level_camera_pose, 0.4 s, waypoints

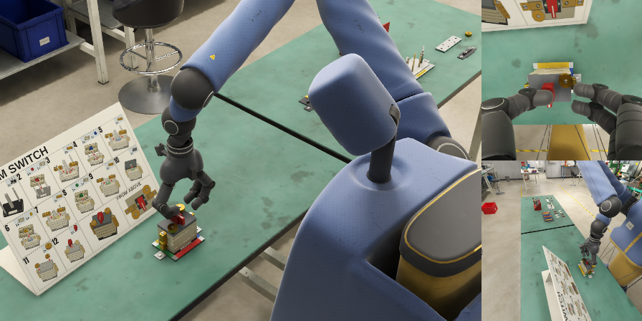R -142 1135 1257, -2 100 -1, 74 2 67, 28, tips 0 -24 158, 15 26 160, -15 26 160. Base. Camera 1236, 0 62 79, 100 0 0
R464784564498600499574502567028t500500500i500500500m500500500 B500500500

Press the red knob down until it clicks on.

R465777563500600500574500567055t500483505i500507500m500507500
